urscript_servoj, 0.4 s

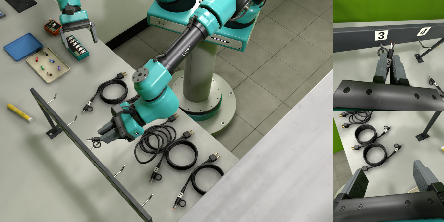R joints 14 20 112 63 29 58, 568 -299 178, 59 53 -61, 72 -68 11, 94. L joints -14 59 52 44 25 107, 894 -15 224, 65 -64 -41, -71 -71 0, 12. Camera 1260 330 1067, -50 -22 -84, -38 92 -1
servoj([0.2440, 0.3463, 1.9577, 1.0915, 0.5000, 1.0056]) # right
rq_move(0) # right
servoj([-0.2443, 1.0214, 0.9137, 0.7766, 0.4346, 1.8669]) # left
rq_move(222) # left

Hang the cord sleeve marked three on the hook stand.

rq_move(147) # left
